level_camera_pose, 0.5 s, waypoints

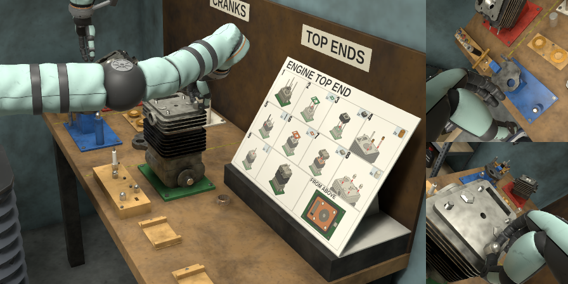R -26 485 1183, -1 100 0, -54 0 84, 5, tips 15 26 91, 15 50 92, 5 37 62. L -328 430 1404, 19 91 -38, 42 -42 -80, 32, tips 13 -16 105, 20 -61 105, 5 -62 105. Base. Camera 1477, 1 44 90, 100 -2 0
R494621546499600500446500584005t500500500i500500500m500500500 L418608601519591462542458420032t500500500i500500500m500500500 B500500500

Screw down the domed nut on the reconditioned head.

R494621545500600499534501594000t502510495i503488493m500500497 L418607600519591462542458420033
